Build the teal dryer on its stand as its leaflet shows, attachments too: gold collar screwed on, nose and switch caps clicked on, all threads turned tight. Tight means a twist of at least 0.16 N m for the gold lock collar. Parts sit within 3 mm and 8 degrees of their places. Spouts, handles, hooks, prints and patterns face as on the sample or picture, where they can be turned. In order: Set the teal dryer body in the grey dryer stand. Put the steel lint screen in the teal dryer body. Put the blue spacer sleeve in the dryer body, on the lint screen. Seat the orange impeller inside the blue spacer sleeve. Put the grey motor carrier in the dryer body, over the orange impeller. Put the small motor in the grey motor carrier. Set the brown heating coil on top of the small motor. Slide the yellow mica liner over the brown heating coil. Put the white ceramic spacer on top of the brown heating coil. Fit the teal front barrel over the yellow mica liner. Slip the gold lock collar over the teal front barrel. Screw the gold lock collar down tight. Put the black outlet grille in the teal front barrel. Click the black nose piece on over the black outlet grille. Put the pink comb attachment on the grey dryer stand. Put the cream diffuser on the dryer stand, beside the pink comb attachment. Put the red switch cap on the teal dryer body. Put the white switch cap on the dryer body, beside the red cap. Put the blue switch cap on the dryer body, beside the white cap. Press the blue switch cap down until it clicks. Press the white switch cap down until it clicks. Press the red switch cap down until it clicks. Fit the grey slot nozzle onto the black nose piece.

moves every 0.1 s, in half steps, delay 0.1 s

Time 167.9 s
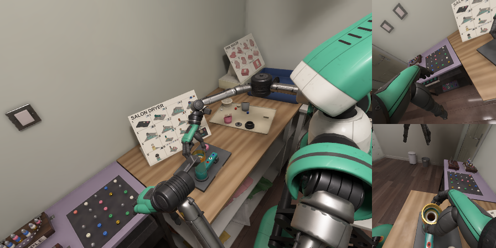C536 R488655404529588462419501441054t515511624i524580625m506580625r490543556l478541551e572611465 L461628325500600500586500448096t515512623i521394624m504394625r487393622l472396602e525638270

hold
hold
hold
R500512500
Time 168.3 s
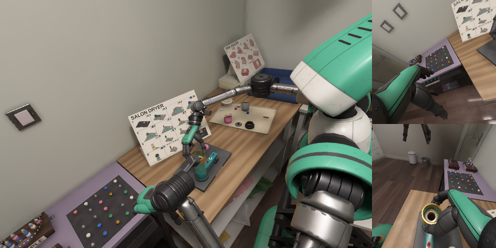C536 R488656404529588462419501441054t515511624i524580625m506580625r490543556l478541551e572612465 L461628325500600500586500448096t515512623i521394624m504394625r487393622l472396602e525638270

R500528500
R500540500
R502544501
R502546501e501518498
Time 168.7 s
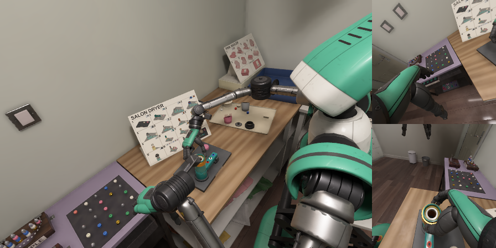C536 R488663404529588462419501441054t515511624i524580625m506580625r490543556l478541551e572616464 L461628325500600500586500448096t515512623i521394624m504394625r487393622l472396602e525638270

R500546500e499518496
R500540500e499518496
R500534500e499516496
R500524500
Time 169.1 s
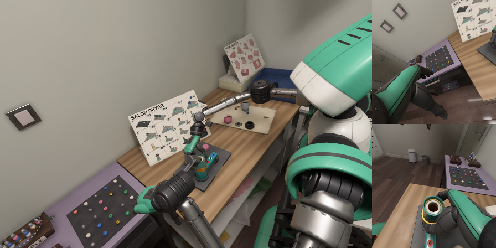C536 R488673404529588462419501441054t515511624i524580625m506580625r490543556l478541551e571620463 L461628325500600500586500448096t515512623i521394624m504394625r487393622l472396602e525638270

R500516500
hold
hold
Rt502519497i500492499
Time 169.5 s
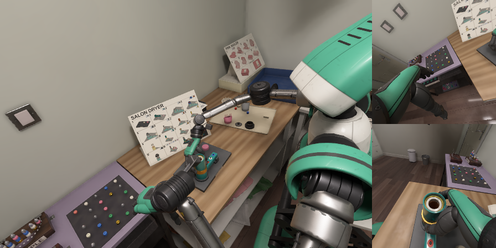C536 R488675404529588462419501441054t515511624i524580625m506580625r490543556l478541551e571621463 L461628325500600500586500448096t515512623i521394624m504394625r487393622l472396602e525638270

hold
R502500501500502500500
R502500501500512500500
R502500501500526500500
R503500503502544501500
R505500504502556501500e530450538
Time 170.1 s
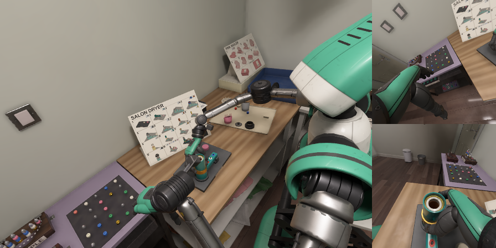C536 R488675404523588458412501453054t515511624i525580625m506580625r490543556l478541551e576618468 L461628325500600500586500448096t515512623i521394624m504394625r487393622l472396602e525638270

R506500502500558500500
R504500499498554499500e501404502
R504500499498544499500
R504500501500536500500e486416475
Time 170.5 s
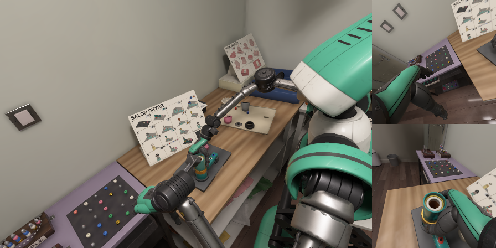C536 R488675404506588453401500487054t515511624i525580625m506580625r490543556l478541551e578605471 L461628325500600500586500448096t515512623i521394624m504394625r487393622l472396602e525638270

R504502499501534498500
R504502499499534498500
R504502499499538498500
R504502499500548500500
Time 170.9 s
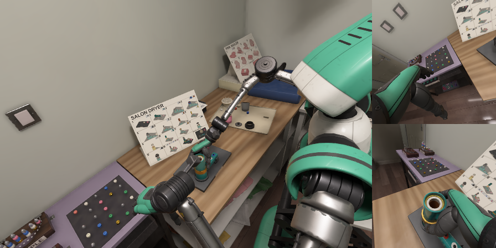C536 R488675404494588453401500513053t515512624i525580625m506581625r490543556l478541551e577595468 L461628325500600500586500448096t515512623i521394624m504394625r487393622l472396602e525638270

R504502499500558500500
R504500499500564500500
R505500497500564500500e475528478
R503500497500564500500
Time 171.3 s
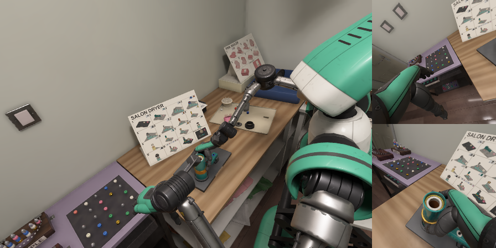C536 R488675404476588458414500550053t515512624i525580625m506581625r490543556l478541551e578606470 L461628325500600500586500448096t515512623i521394624m504394625r487393622l472396602e525638270

R503500497500564500500t502517498i498490499e460518459
R503500497500564500500
R501502496501564498500e461544449
R503502497499564498500
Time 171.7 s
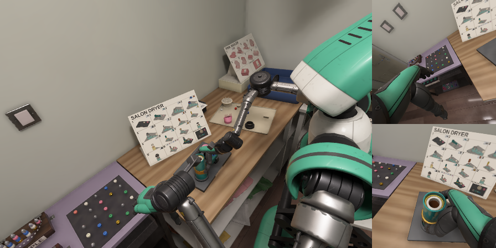C536 R489675404459587473445500584054t515512624i524580625m506581625r490543556l478541551e570610462 L461628325500600500586500448096t515512623i521394624m504394625r487393622l472396602e525638270

R503502497498564499500
R502502494501564498500
R502502494501560498500
R501502496501548498500
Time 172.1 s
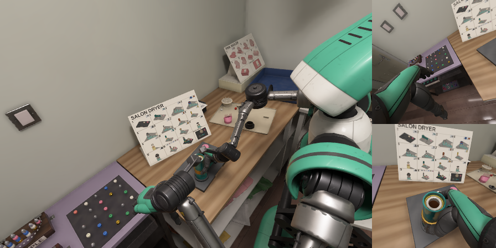C536 R489675404451587494488500599054t515511624i524580625m506580625r490543556l478541551e562619450 L461628325500600500586500448096t515512623i521394624m504394625r487393622l472396602e525638270

R501502498500536500500e488530461
R502502499498520499500
hold
hold
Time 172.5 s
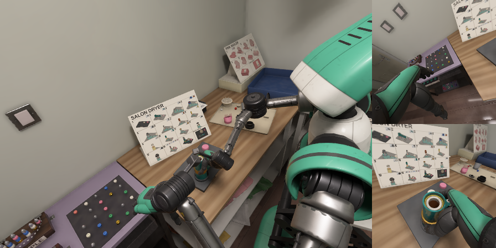C536 R489675404451587507516501599054t515511624i524580625m506580625r490543556l478541551e559624441 L461628325500600500586500448096t515512623i521394624m504394625r487393622l472396602e525638270

R500500500
Rt501513499i499494499m500493499
Rt500504500i500498500m500498500e502510499
Rt500499500i500501500m500501500
R500498500t500499500i500501500m500501500
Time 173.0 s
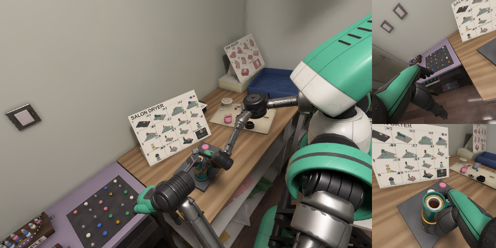C536 R489675404452587507516501599055t515511624i524580625m506581625r490543556l478541551e559625441 L461628325500600500586500448096t515512623i521394624m504394625r487393622l472396602e525638270

R500500500500496500500t500498500i500502500m500502500e505508506
R499500502500480500500t500498500i500502500m500502500e512510522
R501500504500462500500t500494500i500507500m500506500r500499502l500499501
R500498508500440500500t500496500m500506500r500498504l500499503
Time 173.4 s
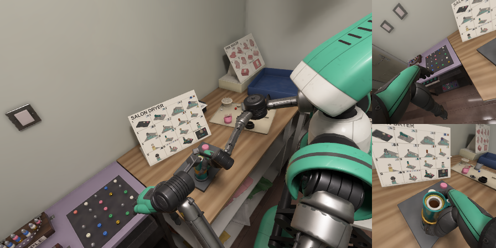C536 R489676404452587504509501600059t515509624i524582625m506583625r490543556l478541551e560626443 L461628325500600501586500448096t515512623i521394624m504394625r487393622l472396602e525638270

R498498508500424500500m500504500r500499503l500498506e543474588
R498498508500418500500r500499506e551468588
R498498508498416499500r500499505e559470582
R496498505498416501500r500500504l501500502e560474572
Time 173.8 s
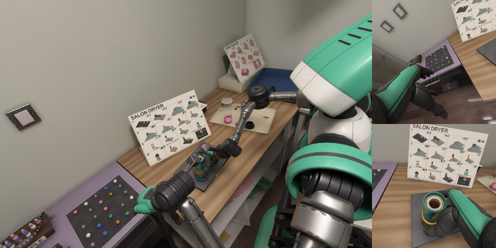C536 R488675405458588477452500588069t515505624i524589625m506588625r490541561l478539556e572620464 L461628325500600501586500448096t515512623i521394624m504394625r487393622l472396602e525638270

R497500503498416501500t500501500r500500502l501500502
R495500503500416500500r500500502
R493498504500418500500l500500502e528460527
R493496502498426499500
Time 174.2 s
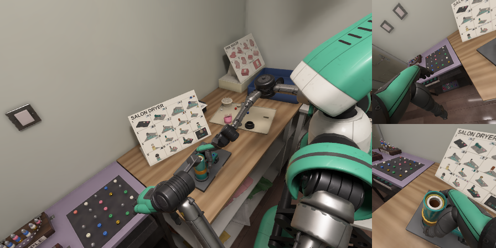C536 R488676404477588458413501550068t515505624i524589625m506588625r490541564l479539558e580617472 L461628325500600501586500448096t515512623i521394624m504394625r487393622l472396602e525638270

R493496502498438499500r500500501
R493498502498448501500
R493496502499456502500
R493496502499454502500e495550494
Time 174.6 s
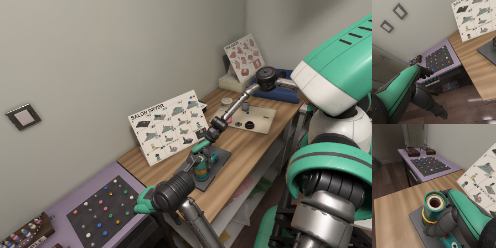C536 R488675404501588452400501500068t515505624i524589625m506588625r490541566l478539559e580609472 L461628325500600500586500448096t515512623i521394624m504394625r487393622l472396602e525638270

R496500499500448500500
R498502499498448499500
R497498497499452502500
R499498498499466502500
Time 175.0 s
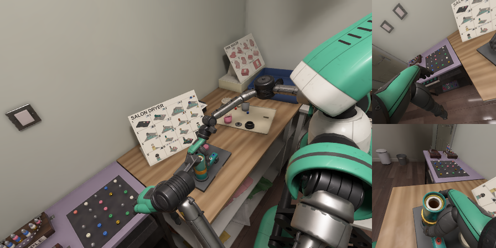C536 R488675404518587455407501464068t515505624i524589625m506588625r490541566l478539559e577622468 L461628325500600500586500448096t515512623i521394624m504394625r487393622l472396602e525638270

hold
hold
hold
hold
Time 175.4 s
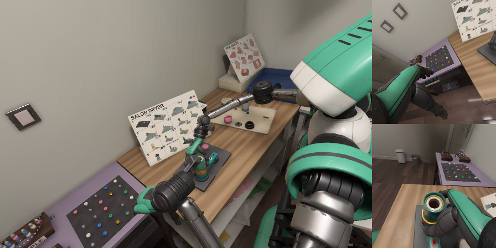C536 R488675404523587457411500454068t515505624i524589625m506588625r490541566l478539559e576623467 L461628325500600500586500448096t515512623i521394624m504394625r487393622l472396602e525638270

Rt500502500i499499500
R500500500t500506500i499494500m500495500
R498502499
Rt500506500i500494500m500495500
Rt499500500i500495500m500495500
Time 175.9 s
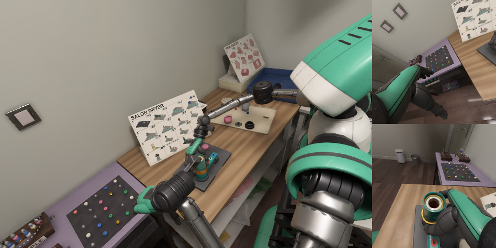C536 R487675404522587457411500454059t516509624i523583625m506584625r490541566l478539559e576623466 L461628325500600500586500448096t515512623i521394624m504394625r487393622l472396602e525638270

Ri500495500m500495500
R500500500500502500500i500495500m500495500
R502500501500512500500t500503500i500499500m500499500
R503500503502526501500t501511500i500497500m500497499r500500498l501500499
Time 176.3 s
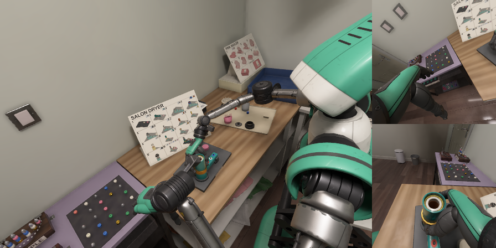C536 R487675404521587456409500458056t515508624i524580625m506580625r490541566l478539559e576622467 L461628325500600500586500448096t515512623i521394624m504394625r487393622l472396602e525638270

R503500503502542501500t502518499i499494500m500494499r500500497l501500497
R504500501500552500500t501519498i499492499m500492498
R504500501500552500500t501520498i499491499m500491498r500500497
R504500499498548499500r500500497l501500498
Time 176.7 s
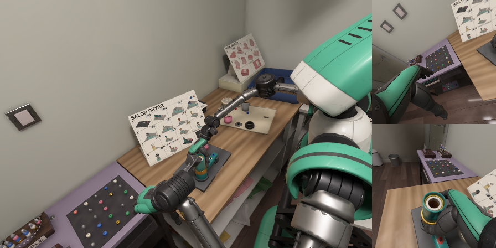C536 R488676405505588453400500491054t515511624i524580625m506580625r490540563l479539557e580613472 L461628325500600500586500448096t515512623i521394624m504394625r487393622l472396602e525638270

R506500500498548499500i499491499l501500498e507480506
R505502497500550500500r500500497l500500498
R505502497500556500500l500500498
R505500497500562500500
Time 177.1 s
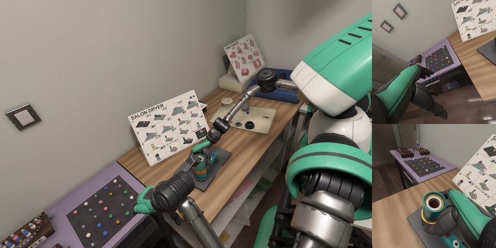C536 R488676405487588454404500528054t515511624i524580625m506580625r491540560l479539554e582613473 L461628325500600500586500448096t515512623i521394624m504394625r487393622l472396602e525638270

R503500497500564500500r500501497l500501498
R503500497500562500500e476528476
R503500497500562500500
R503500497500562500500
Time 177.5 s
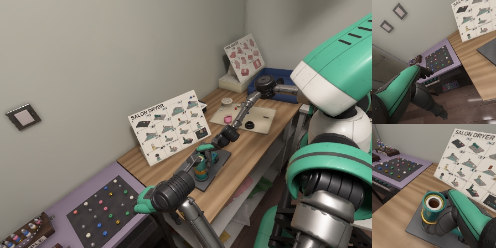C536 R488676405467587464426500567054t515511624i523580625m506580625r491541557l479540552e578620469 L461628325500600500586500448096t515512623i521394624m504394625r487393622l472396602e525638270

R501500496500564500500t503519498r499501499l500501499e455520449
R501502496501564498500
R502500494502562499500
R502500494502562499500e457520433
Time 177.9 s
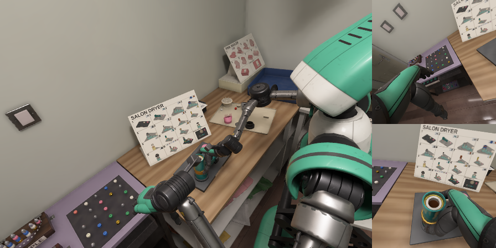C536 R488676404455587479458501591054t515511624i523580625m506580625r490542556l478541551e571623461 L461628325500600500586500448096t515512623i521394624m504394625r487393622l472396602e525638270

R501502496501564498500
R501502496501562498500
R501502496501550498500
R501502496501536498500e482508455
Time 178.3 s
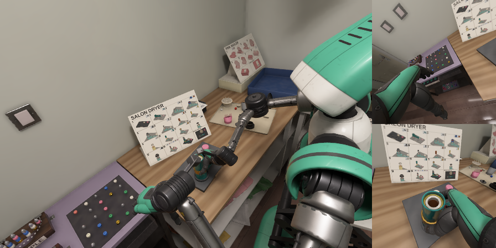C536 R489676404451587500501501600054t515511624i523580625m506580625r490542556l478541551e563628447 L461628325500600500586500448096t515512623i521394624m504394625r487393622l472396602e525638270

R501502498501520498500
R500502500501508498500
hold
hold
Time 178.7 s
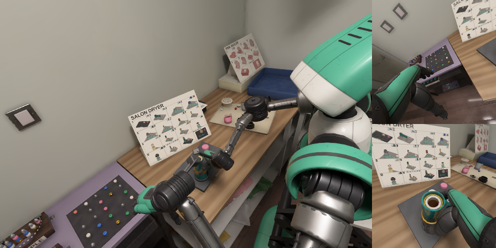C536 R489676404451587506513501599054t515511624i523580625m506580625r490542556l478541551e560629441 L461628325500600500586500448096t515512623i521394624m504394625r487393622l472396602e525638270

Rt501510499i500495499m500496499
R499500502t500499500i500499500m500499500
Ri500501500m500501500
R500500500501498498500t500499500i500502500m500502500
R500500500500484500500t500499500i500503500m500503500
R499500504500466500500t501498500i500503500m500503500
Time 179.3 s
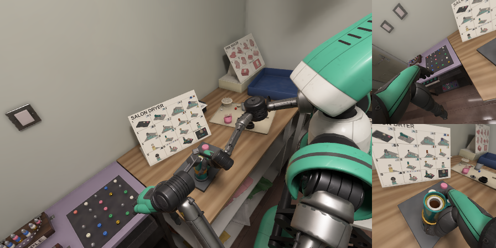C536 R488676404451587504508500600059t515509624i524582625m506582625r490542556l478541551e561628443 L461628325500600500586500448096t515512623i521394624m504394625r487393622l472396602e525638270

R498500508501444498500t500495500i500506500m500507500r500499504l500499501
R498500508501426498500t500497500m500506500l500498505e540472583
R498500508498420499500m500504500r500497505e549466587
R496498505498418499500r500499505l500499503e555470581
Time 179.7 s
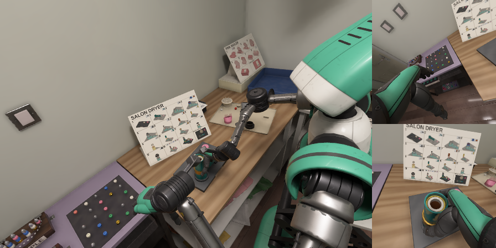C536 R487676405455587481460500592068t515505624i524588625m506589625r490540560l478539555e569623459 L461628325500600501586500448096t515512623i521394624m504394625r487393622l472396602e525638270

R496498505498418499500r500500504l501500502
R494498505500418500500r500501504l501500502e553474559
R494500505498418499500r500500502
R495500503498418499500r500500502l500500502
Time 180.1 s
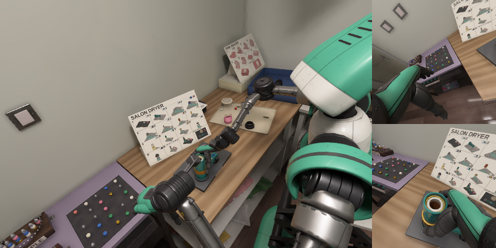C536 R487676404472588461419500558068t515505624i524588625m506589625r490540565l479539557e578619469 L461628325500600501586500448096t515512623i521394624m504394625r487393622l472396602e525638270

R495500503498426499500l500500502e511460514
R495496503498436499500
R493496502498446501500
R491496502499452502500
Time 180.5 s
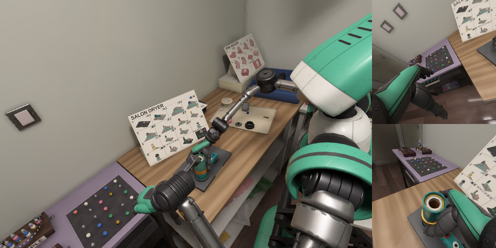C536 R487676404498588452400501505068t515505624i524588625m506589625r490540566l478539559e580610473 L461628325500600500586500448096t515512623i521394624m504394625r487393622l472396602e525638270

R491498502500450500500e493548490
R494500498500444500500e491572483
R499500498500446500500
R499498498499452502500
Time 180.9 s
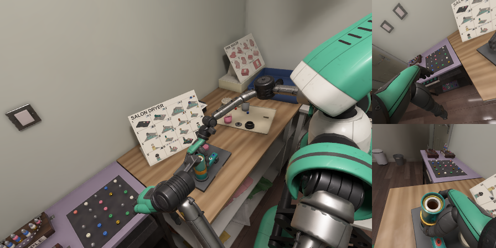C536 R487676405517588455406501467068t515505624i524588625m506589625r490540566l478539560e577621469 L461628325500600500586500448096t515512623i521394624m504394625r487393622l472396602e525638270

R499498498498468501500
R501500498500486500500
R502500501500496500500
R502500501
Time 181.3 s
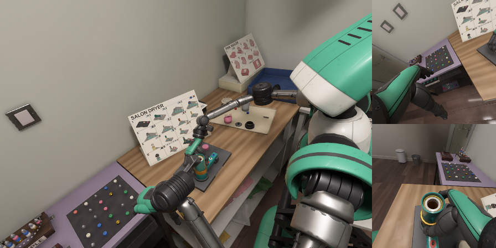C536 R487675404523587457412501453068t515505624i524588625m506589625r490540566l478539560e575624466 L461628325500600500586500448096t515512623i521394624m504394625r487393622l472396602e525638270

Ri500499500m500499500
Rt500505500i500495500m500495500
R502500499
R504500499t500505500i500495500m500495500
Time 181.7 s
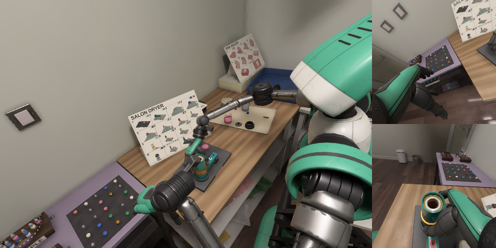C536 R487676404523587457412500453064t515507624i524585625m506586625r490540566l478539560e575624465 L461628325500600500586500448096t515512623i521394624m504394625r487393622l472396602e525638270

Rt500505500i500495500m500495500
Rt500499500i500495500m500495500
Ri500495500m500495500
R500500500502508501500t500504500i500499500m500499500
